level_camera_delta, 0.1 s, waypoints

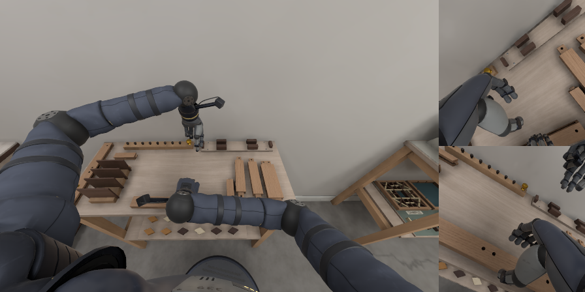R -141 556 247, -17 99 2, 1 -2 100, 57, tips 15 11 124, 21 83 125, 4 83 125, -12 84 122, -27 86 109. L -84 434 404, 0 88 -48, 1 -48 -88, 34, tips 15 -22 125, 24 -71 125, 6 -71 125, -10 -40 66, -21 -39 59. Base. Head 12 47. Camera 617, 0 73 68, 100 0 0

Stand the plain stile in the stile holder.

R491505497498500500501t500500500i500501500m500500500r500500500 L501499500501500500501t500501500i500501500m500500500r500500500l499500500 B500500500 E501500
